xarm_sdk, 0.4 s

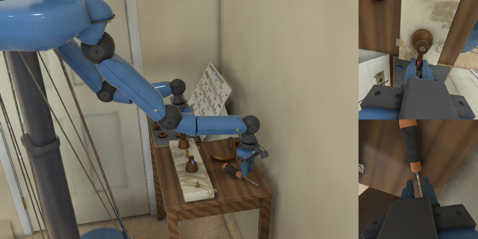R 536 -493 49, -1 4 -100, 99 12 0, 24. L 493 -113 103, 3 -2 -100, -88 48 -4, 14. Base. Camera -456 -1406 1009, 52 72 -47, 79 -61 -6
right.set_servo_cartesian([536.0, -492.6, 49.5, -179.8, -2.3, 96.8])
right.set_gripper_position(215)
left.set_servo_cartesian([492.9, -112.9, 103.2, -177.9, -0.3, -118.8])
left.set_gripper_position(126)
base.move(0.0, 0.0, 0.0)

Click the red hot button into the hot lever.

right.set_servo_cartesian([532.7, -491.0, 52.9, -180.0, -2.2, 96.8])
left.set_servo_cartesian([488.1, -110.4, 102.8, -180.0, 0.0, -118.6])
left.set_gripper_position(0)
base.move(-0.4, 0.2, 0.0)
